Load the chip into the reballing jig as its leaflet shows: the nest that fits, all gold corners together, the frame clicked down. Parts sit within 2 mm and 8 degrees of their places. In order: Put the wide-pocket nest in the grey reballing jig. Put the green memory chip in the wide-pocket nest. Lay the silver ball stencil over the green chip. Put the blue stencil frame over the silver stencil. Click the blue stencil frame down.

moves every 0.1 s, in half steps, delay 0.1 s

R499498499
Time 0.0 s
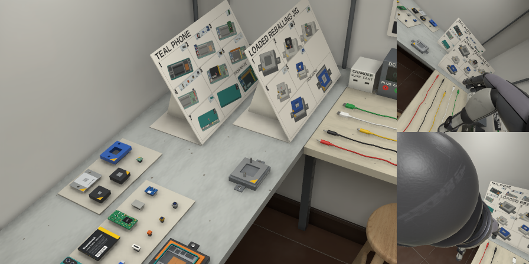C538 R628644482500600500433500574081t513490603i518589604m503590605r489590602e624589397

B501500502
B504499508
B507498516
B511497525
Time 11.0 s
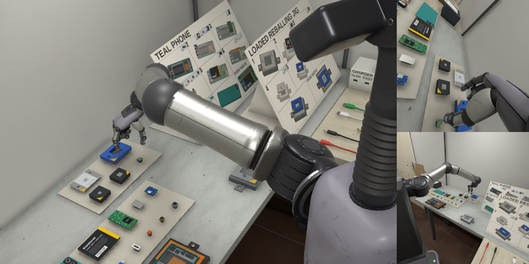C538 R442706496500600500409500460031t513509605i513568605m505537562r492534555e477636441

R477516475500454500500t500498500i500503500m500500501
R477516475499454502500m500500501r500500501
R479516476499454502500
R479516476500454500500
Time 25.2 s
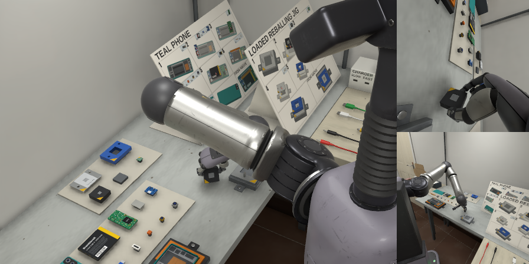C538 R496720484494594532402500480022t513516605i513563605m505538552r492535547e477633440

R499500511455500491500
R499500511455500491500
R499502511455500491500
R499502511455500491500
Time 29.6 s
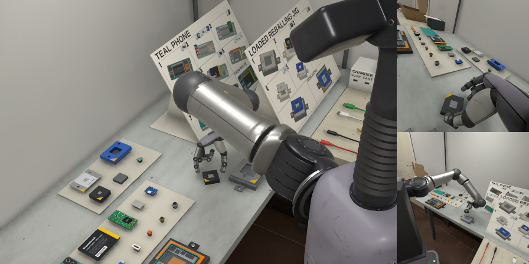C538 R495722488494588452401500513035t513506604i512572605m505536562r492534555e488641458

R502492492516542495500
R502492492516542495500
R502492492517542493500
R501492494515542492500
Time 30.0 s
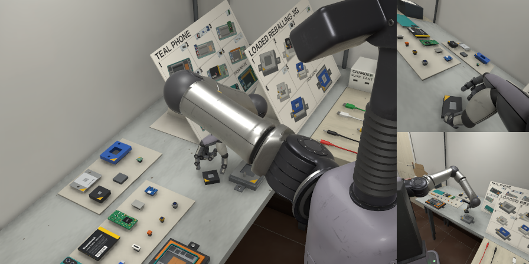C538 R495720487485593466409500541035t513506604i512572605m505536562r492534555e484637452

R501492494515542492500
R501494494514542491500
R501496494514542489500
R500498496513542489500
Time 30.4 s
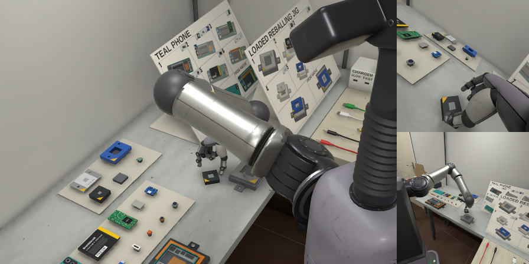C538 R495720487483596477420500560035t513506604i512572605m505536562r492534555e480633445

R500498496513540489500
R500498496511542488500
R500498496511542488500
R500498496510542485500
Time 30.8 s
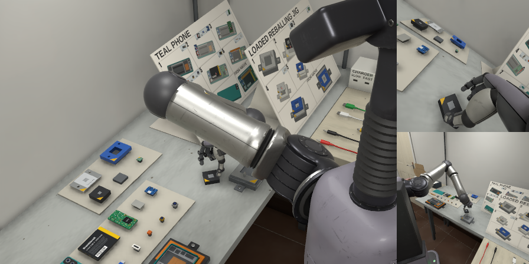C538 R495720487485598488438500578035t513506604i512572605m505536562r492534555e477629437

R498498495510542485500
R497498496508542484500
R497498496506542483500
R499498497506542483500
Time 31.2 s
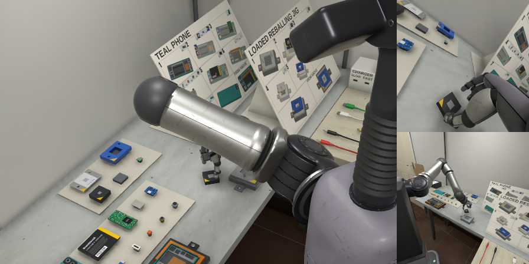C538 R495720487492600496460500592035t513506604i512572605m505536562r492534555e474626427

R499498497506538485500
R499498497503526490500
hold
R501500498501504498500
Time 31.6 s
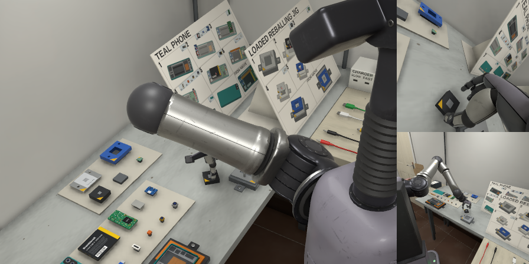C538 R495720487500600500479500598035t513506604i512572605m505536562r492534555e473624421

hold
hold
R504512497500502500500
R504526497500504500500
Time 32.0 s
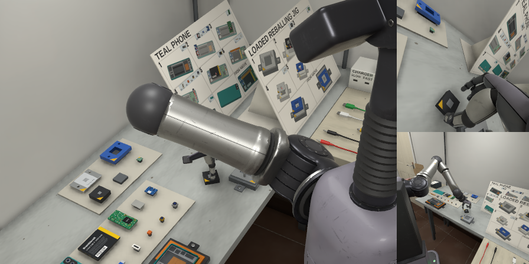C538 R495720487500600500481500598035t513506604i512572605m505536562r492534555e473625421

R504534497
R504530497
R503518499500502500500
R501508498
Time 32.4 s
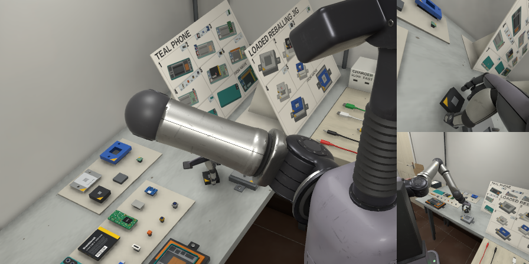C538 R496726487500600500482500598035t513506604i512572605m505536562r492534555e471630422

hold
hold
hold
Rt500505500i501496500
Rt500506500
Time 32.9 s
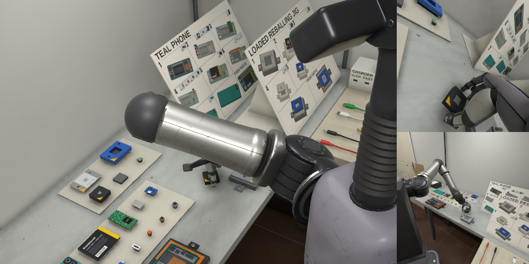C538 R496726487500600500483500599034t513507604i512571605m505536562r492534555e471630422

Ri500495500
Rt500504500i500495500
Rt500504500i500495500
Rt500504500i500495500
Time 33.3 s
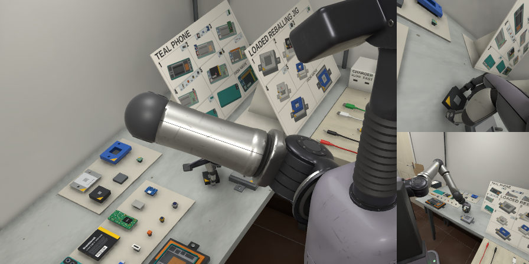C538 R496726487500600500483500599024t513514604i513564606m505536562r492534555e471630422

Rt500504500i500495500
Rt500502500i500497499
Rt500507500i501493499m500500499r500500499
Rt500511499i501489498m500500497r500500497
hold
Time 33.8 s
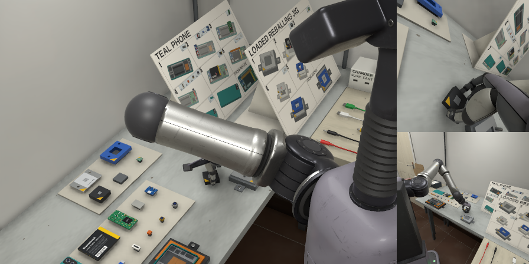C538 R496726487500600500483500599023t513514605i513562605m505536560r492534553e471630422

Rt501513498i501488498m500500497
Rm500500497r500500498
Rr500500498
Rm500500497r500500498
hold
R503494499m500500498r500500498
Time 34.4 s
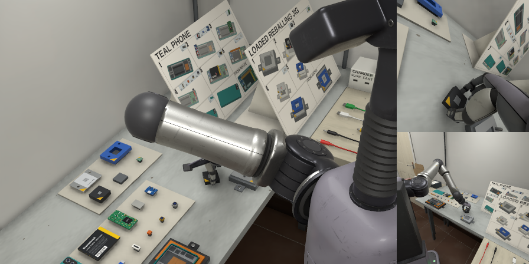C538 R496726487500600500483500599022t513515605i513562605m505536555r492534550e471630422

R507476499500498500500
R512456499500492500500m500501498r500501498
R518444500500480500500
R527442500500468500500
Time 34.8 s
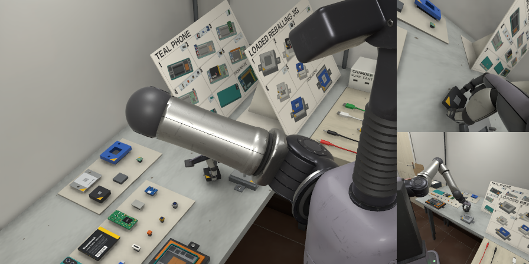C538 R497720487500600500478500598023t513515605i513562605m505537553r492535548e473625422

R538448501500460500500
R546458501500456500500r500501499e508504538
R554470501500456500500
R558480501500456500500
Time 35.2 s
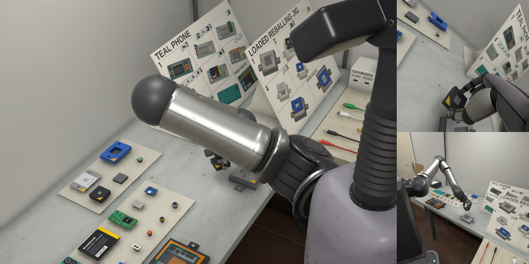C538 R505713488501600500454500589023t513515605i513562605m505537553r492536547e475625428

R563490501500456500500
R564496502500454500500
R564504502500454500500
R560510502499456502500
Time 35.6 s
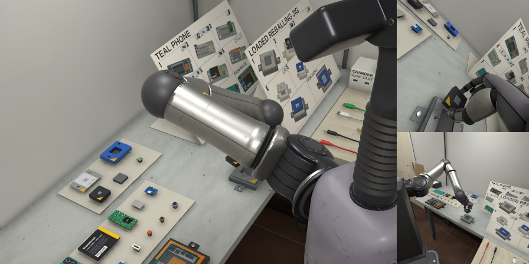C538 R516712488501600500432501573023t513515605i513562605m505537553r492536547e479630442

R543522500501460503500
R526534498501464503500
R511538497500476500500
R504534497
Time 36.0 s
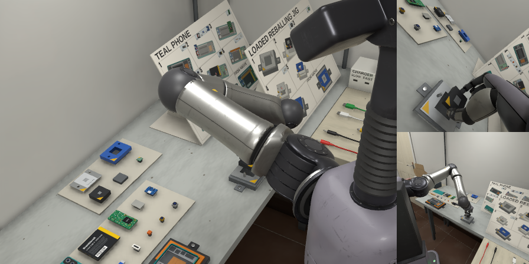C538 R521717488500600500417500556023t513515605i513562605m505537553r492536547e485636453

R501522498
hold
hold
hold
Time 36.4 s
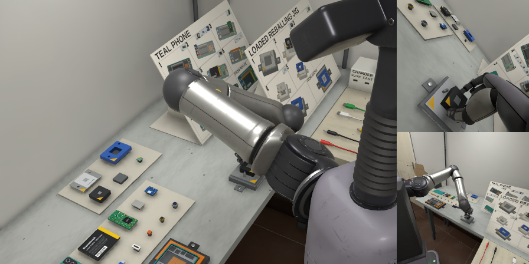C538 R522720488500600500417500555023t513515605i513562605m505537553r492536547e486637454

R501500498
R501502498502498501500
R501506498
R501508498
R499508497500500500500
R499508497
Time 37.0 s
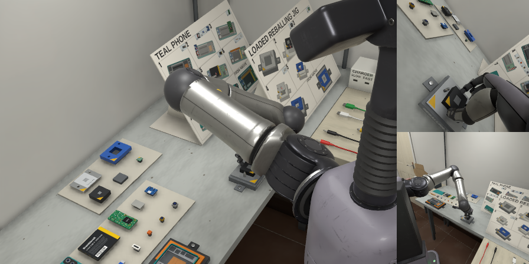C538 R522722488500600500416500554023t513515605i513562605m505537553r492536547e486638455

hold
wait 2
Rt500511498i501489498
Rt500503500i501499501m500500501
Rt500493502i500511502m500499504r500499502
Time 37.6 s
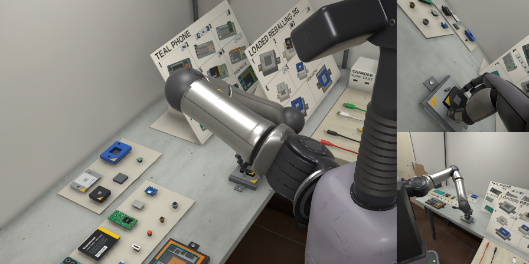C538 R522722488500600500416500554023t513515605i512563605m505537553r492536547e486638455

Rt500482500i500523499m500499507r500499504
Rt500478499i500523499m500500507r500499504
Rt500482497m500500505r500499505
Rt500488497i501508498m500500503r500499505
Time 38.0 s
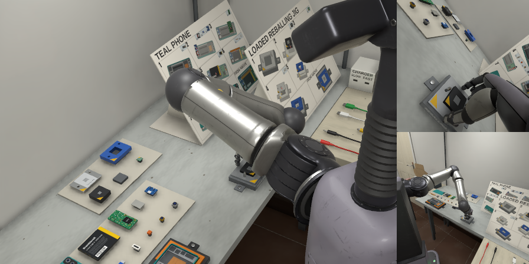C538 R522722488500600500416500554055t513494605i512585605m505537561r492535551e486638455

hold
Ri500503499
Rt501499500
Rt500500501
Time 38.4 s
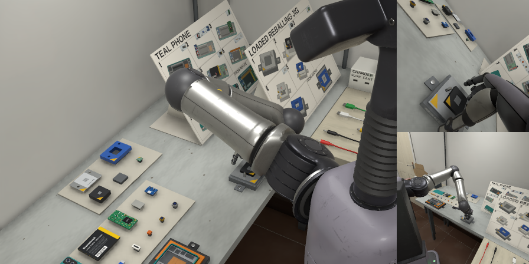C538 R522722488500600500416500554061t513489603i513589604m505536562r492534555e486638455

hold
hold
hold
R496474500
R486452502t500499500
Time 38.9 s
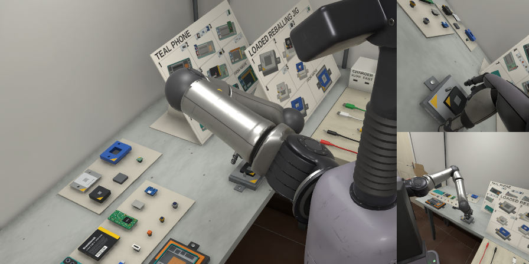C538 R522721488500600500416500554060t513490603i513589604m505536562r492534555e486638455

R458442508
R430448514t500505501i500493501
R403464522t500511499i500486495
R388478526t500515493i500484490
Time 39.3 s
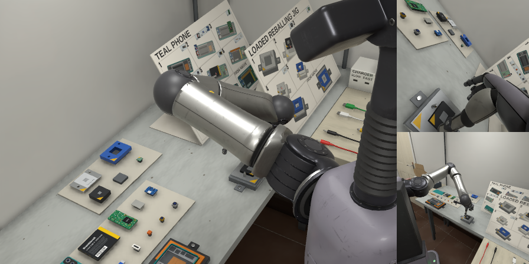C538 R511713491500600500416500554052t513495604i513581604m505536562r492534555e480633445

R381490526t500514487i500487487
R378494527t500510488i501490491
R378496527t500511493i501490497
R378498527t501511497i501493499
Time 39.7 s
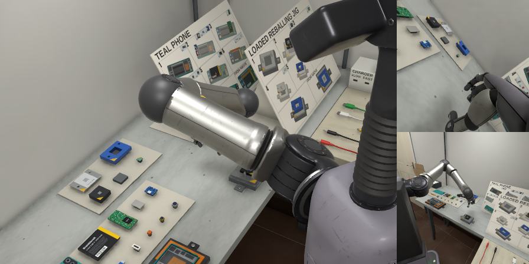C538 R488712497500600500416500554025t513512591i514563592m505536562r492534555e475630434

R378498527i501495500
R378498527t500503500i500496500
R380498528
R380500528i500498500
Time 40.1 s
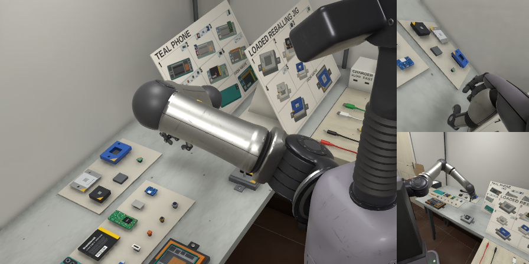C538 R469712501500600500416500555017t513518591i514559592m505536562r492534555e474630430

R385504527t500501500
R393510524t501502500
R417522518t501502499i501496499
R442534513t501502500i500499500
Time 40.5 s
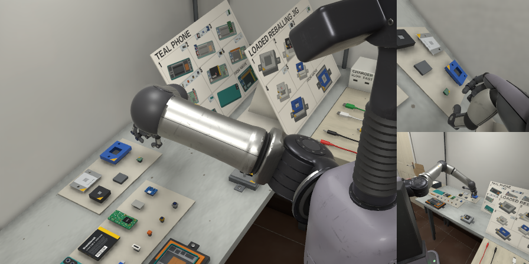C538 R450714506500600500416500554015t514519591i514558591m505536562r492534555e473634431

R470540507t500503499i500497499
R486538502t500501500i500502500
R496524500
hold
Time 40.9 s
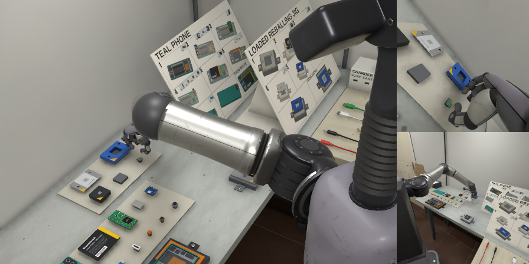C538 R445721507500600500416500554014t514521590i515558591m505536562r492534555e472638433

R501502498
hold
hold
hold
hold
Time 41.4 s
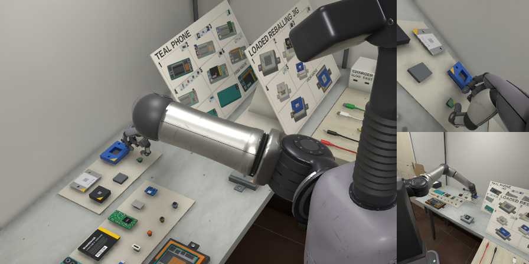C538 R446721507500600500416500554014t514521590i515558591m505536562r492534555e472638433

hold
R503496499
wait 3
R502510496
R502520496
R504526497
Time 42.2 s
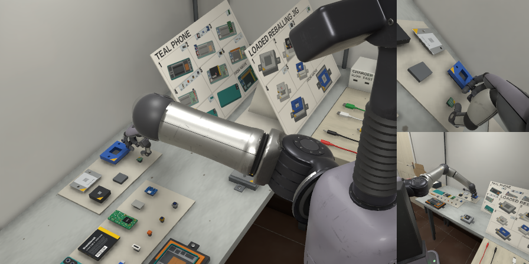C538 R446722507500600500416500554014t514521590i515558591m505536562r492534555e472639434

R503524499
R501520498
R501516498
hold
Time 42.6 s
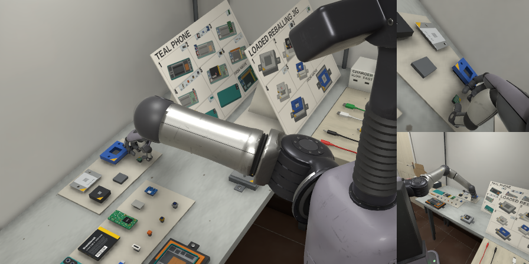C538 R446726507500600500416500554014t514521590i515558591m505536562r492534555e473641435

hold
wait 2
Rt500505500i500496500
hold
Ri500495500
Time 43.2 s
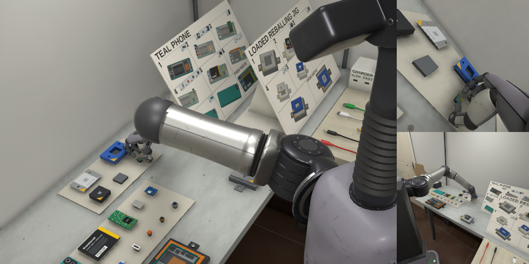C538 R446727507500600500416500554011t514523591i515556591m505536562r492534555e473642435

Ri500496500
Ri500496500
Rt500501500i500495500
Rt500502500i500495500
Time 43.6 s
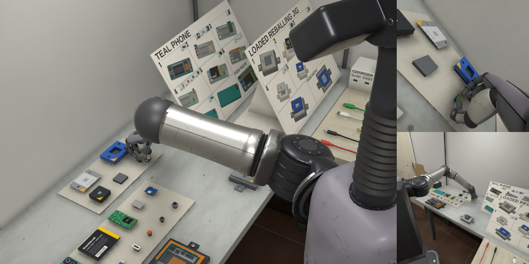C538 R446727507500600500416500554005t514526591i515551591m505536562r492534555e473642435

Rt500503500i500495500
Rt500499500i500499500
Rt501501498i501498498m500500499r500500499
Rm500500498r500500498
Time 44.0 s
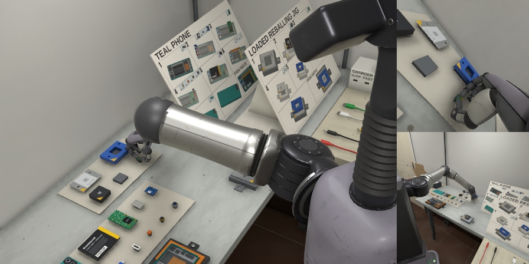C538 R446727507500600500416500554004t514526591i515549592m505536562r492534555e473641435

Rt500504499i500497499m500500497
Rm500500497r500500498
Rt500503499r500500498
Rm500500498
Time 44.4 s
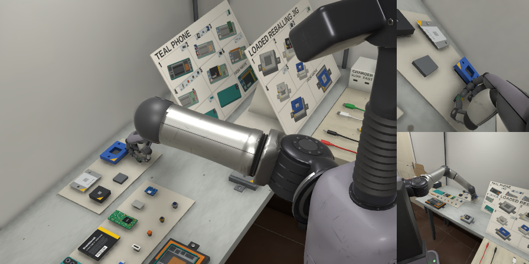C538 R446727507500600500416500554004t515526591i515549592m506536559r492534552e473641435

Rr500501498
R501494498
R504484497
R506472496500498500500
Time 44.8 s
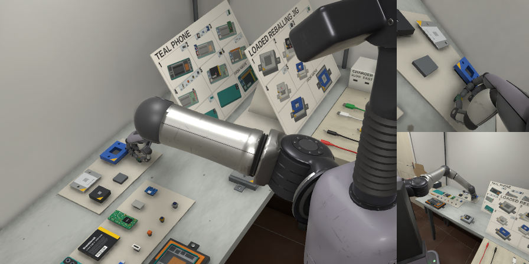C538 R446727507500600500416500554004t515526590i515548592m506536558r492535551e473641435

R512464495500492500500
R514460494500480500500
R517458493500468500500
R522460493500460500500
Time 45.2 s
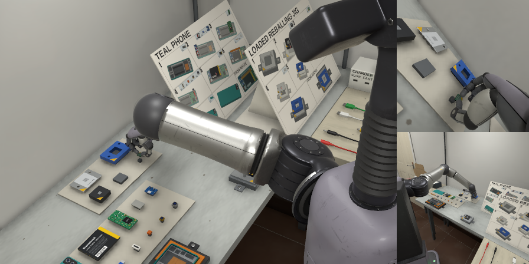C538 R448721506500600500412500548004t515526590i515548592m506536557r492535551e473637435

R526464493500456500500
R531470491500454500500
R535476489500454500500
R539482489500454500500
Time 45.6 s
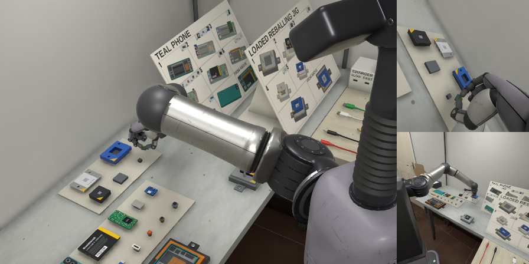C538 R452715505500600500403500524004t515526590i515548592m506536557r492535551e475635438

R542486488500454500500
R542488488500452500500
R542490488498452499500
R542492488498454499500
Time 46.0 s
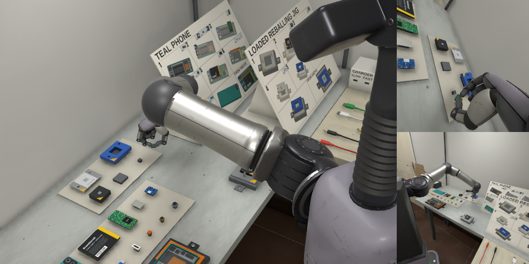C538 R459712503500600501400500495004t515526590i515548592m506536557r492535551e477636442

R542494488500454500500
R542494488500454500500
R543496486500454500500
R545496487500454500500
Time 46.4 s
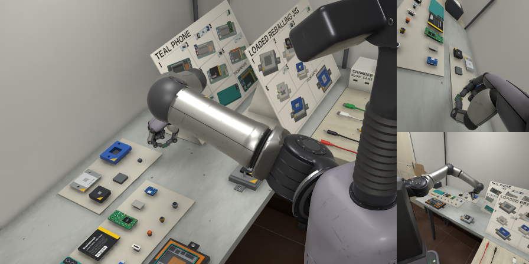C538 R466712502500600500405500467004t515526590i515548592m506536557r492535551e479637446

R543498486500454500500
R542498488498454499500t499502500i501496498
R542498488498454499500
R542498488500454500500
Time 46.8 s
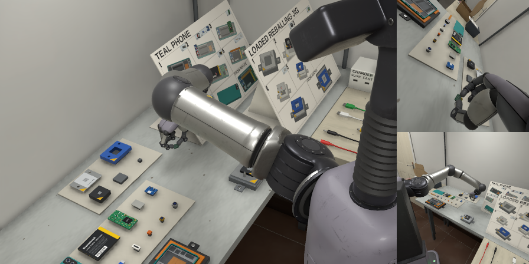C538 R474711500500600500418500442004t515526591i515548592m506536557r492535551e481639449

R543498486500454500500
R543498486500454500500
R543498486500454500500e510500512
R542498488500454500500e511494513
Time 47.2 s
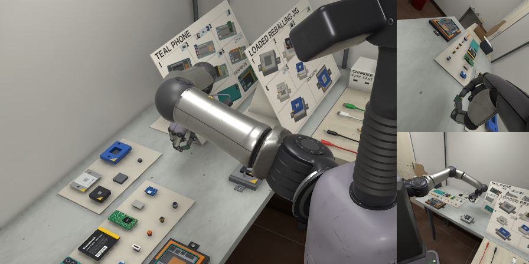C538 R482711497500600500440500420004t514525591i516547592m506536557r492535551e482641451

R542498488500454500500e509496509
R542498488500454500500e509494509
R543498486498454499500e510488507
R543498486498454499500
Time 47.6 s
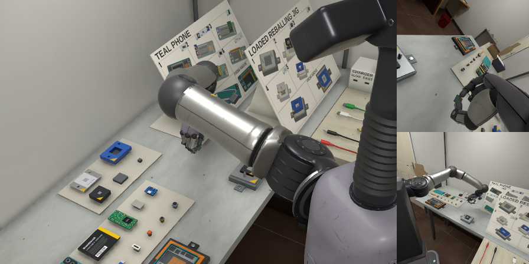C538 R489711496499600500462500408004t514525592i516547592m506536557r492535551e484639452

R543498486501454498500
R542498488501454498500
R542498488501454498500
R542498488500454500500t501504498i500498499
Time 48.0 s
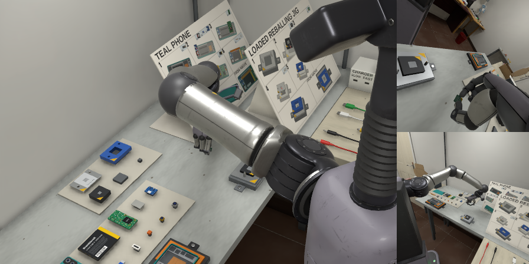C538 R496711494500600500489500401004t514525592i516547592m506536557r492535551e483639451

R543500486500454500500
R541500485500452500500
R541500485500452500500
R542500488500454500500
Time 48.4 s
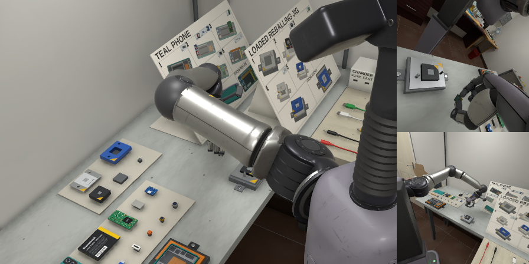C538 R505712492499600500521500402004t514526591i515548592m506536557r492535551e481639448

R542500488500454500500
R543500486501454498500
R541502485501454498500
R543504486501454498500
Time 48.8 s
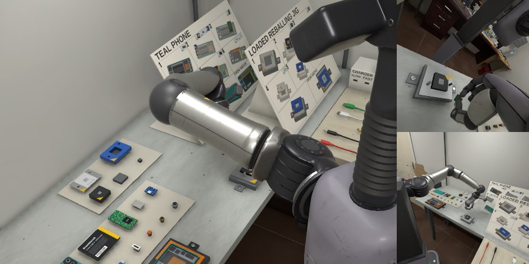C538 R511712490499600500544500410004t515526591i515548592m506536557r492535551e478639445

R542506488500454500500
R539510489498454499500
R535516489500454500500
R528524490501454498500
